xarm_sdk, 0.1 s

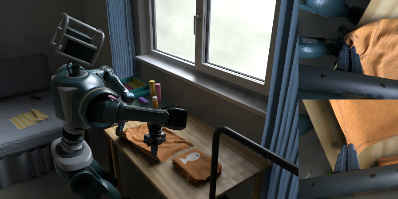R 318 -180 800, -11 -1 -99, 99 4 -11, 2. L 250 92 836, -34 0 -94, 91 24 -33, 3. Base. Camera -272 -1196 1674, 45 79 -42, 86 -52 -5
right.set_servo_cartesian([318.1, -180.2, 799.7, -173.7, 0.2, 92.6])
right.set_gripper_position(18)
left.set_servo_cartesian([250.2, 91.6, 836.5, -160.7, -4.6, 103.2])
left.set_gripper_position(27)
base.move(0.0, 0.0, 0.0)

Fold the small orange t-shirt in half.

right.set_servo_cartesian([329.2, -178.2, 806.7, -171.3, -0.4, 93.0])
right.set_gripper_position(0)
left.set_servo_cartesian([268.9, 93.2, 848.5, -160.3, -3.6, 100.7])
left.set_gripper_position(0)
base.move(-0.1, -0.1, 0.0)
